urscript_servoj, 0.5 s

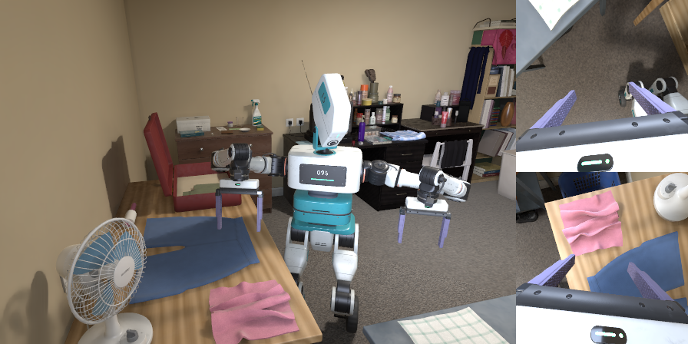R joints 110 38 -84 75 -86 100 -149, 575 -250 228, 22 3 -97, 11 -99 0, 128. L joints 64 76 -39 118 96 -115 40, 355 380 126, 0 0 -100, 0 -100 0, 128. Torso joints 205. Base. Camera 1516 84 783, -91 -25 -34, -26 97 -2
servoj([1.9146, 0.6692, -1.4646, 1.3085, -1.5063, 1.7522, -2.5938]) # right
rq_move(0) # right
servoj([1.1118, 1.3269, -0.6815, 2.0513, 1.6828, -2.0111, 0.7013]) # left
rq_move(0) # left
set_torso([0.205])
set_base([0.000, 0.000, 0.0000])

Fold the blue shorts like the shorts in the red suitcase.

servoj([1.9167, 0.6720, -1.4636, 1.3147, -1.5049, 1.7542, -2.5904]) # right
servoj([1.1119, 1.3309, -0.6798, 2.0553, 1.6866, -2.0103, 0.7025]) # left
set_base([0.087, 0.000, 0.0015])
